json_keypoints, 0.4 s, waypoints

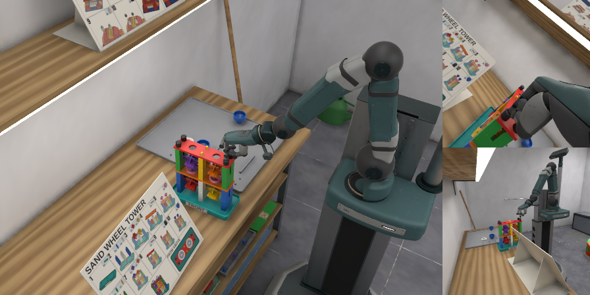R 171 -439 273, 7 -30 -95, 19 -93 31, 0, tips 21 44 80, 17 48 125, 6 43 74. Base. Camera 1207 85 1332, -66 -35 -66, -49 87 3
{"arm": {"points": [162.5, -403.0, 387.2, 169.4, -429.4, 269.9, 173.3, -448.0, 276.1], "thumb": [21.3, 44.0, 80.3], "index": [17.2, 47.9, 124.5], "middle": [5.9, 43.5, 74.2]}, "base": [0.0, 0.0, 0.000]}

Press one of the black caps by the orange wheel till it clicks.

{"arm": {"points": [161.3, -406.2, 392.8, 167.5, -428.3, 274.6, 171.3, -447.2, 280.0], "thumb": [21.3, 44.2, 80.3], "index": [16.5, 47.5, 124.4], "middle": [5.9, 43.5, 74.1]}, "base": [0.1, 0.0, 0.000]}
